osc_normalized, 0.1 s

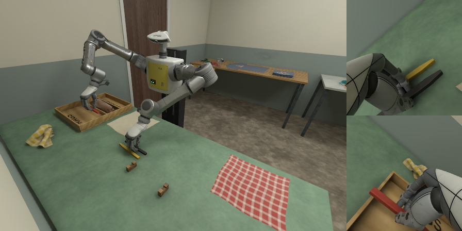R 670 -108 917, 0 0 -100, 100 6 0, 9, tips 16 36 135, 25 61 135, 6 60 136, -11 59 132. L 692 331 836, 0 0 -100, -100 6 0, 10, tips 16 -35 134, 25 -62 136, 6 -61 135, -11 -60 132. Base. Camera 1103 876 1410, -71 -50 -50, -59 80 3

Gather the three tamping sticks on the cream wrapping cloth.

[0.000, 0.000, 0.000, 0.000, 0.000, 0.000, 1.00, 0.000, 0.000, 0.000, 0.000, 0.000, 0.000, 0.000, 0.000, 0.000, 0.000, 0.000, 0.000, 0.000, 0.000, 0.000, 0.000, 0.000, 0.000, 0.78, 0.000, 0.000, 0.000, 0.000, 0.000, 0.000, 0.000, 0.000, 0.000, 0.000, 0.000, 0.000, 0.000, 0.000, 0.000]
